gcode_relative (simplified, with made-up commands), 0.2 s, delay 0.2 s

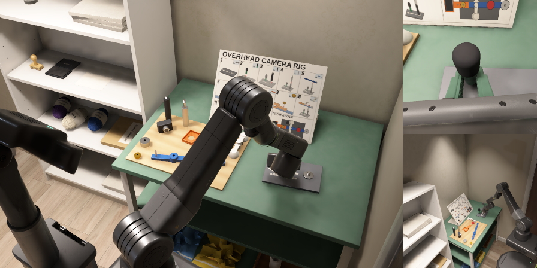R 698 -99 37, 70 31 -64, 41 -91 0, 20. Camera -343 -483 1143, 60 43 -67, 56 -83 -3

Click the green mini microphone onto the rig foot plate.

G91 G1 X0.1 Y0.2 Z-7.3 A0.0 B0.0 C0.0 S0.0
